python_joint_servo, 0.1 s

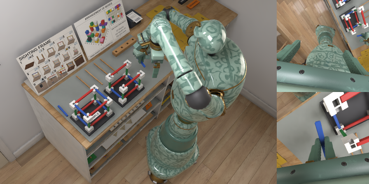R joints 42 65 -55 131 106 -115 -22, 316 -283 210, 0 0 -100, 88 48 0, 11. L joints 150 25 -101 84 -93 141 -172, 326 123 674, 0 0 -100, 0 -100 0, 110. Torso joints 496. Base. Camera 508 889 1612, -10 -55 -83, -100 5 9
right.servo_j([0.737, 1.135, -0.963, 2.280, 1.850, -2.002, -0.386])
right.gripper.move(0.011)
left.servo_j([2.624, 0.443, -1.768, 1.471, -1.618, 2.463, -3.000])
left.gripper.move(0.110)
torso.move(0.496)
base.move(0.000, 0.000, 0.000)

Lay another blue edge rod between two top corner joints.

right.servo_j([0.846, 1.016, -0.993, 2.211, 1.943, -2.120, -0.440])
right.gripper.move(0.000)
